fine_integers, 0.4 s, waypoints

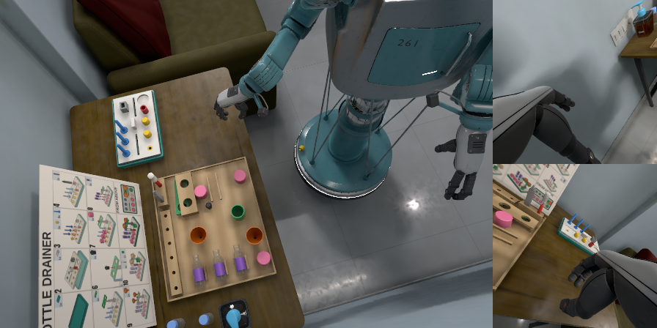R 148 -478 844, 0 0 -100, -14 -99 0, 33, tips 15 23 124, 24 71 125, 6 71 125. L 408 37 975, 0 0 -100, -100 0 0, 96, tips 15 12 123, 21 -106 124, 4 -106 125. Base. Camera 685 -379 1717, -39 -6 -92, 1 100 -7
14812,-47830,84425,31328,-2186,-30,3269,1473,2303,12419,2415,7075,12499,645,7068,12506,40783,3723,97522,22215,-22212,9,9600,1518,1196,12310,2121,-10564,12425,410,-10617,12530,0,0,0

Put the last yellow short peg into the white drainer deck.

14815,-47843,84404,31332,-2185,-34,3258,1490,2310,12421,2417,7062,12498,648,7070,12508,40830,3676,97538,22215,-22212,0,9600,1518,1196,12310,2121,-10564,12425,410,-10618,12530,-1514,2428,-15
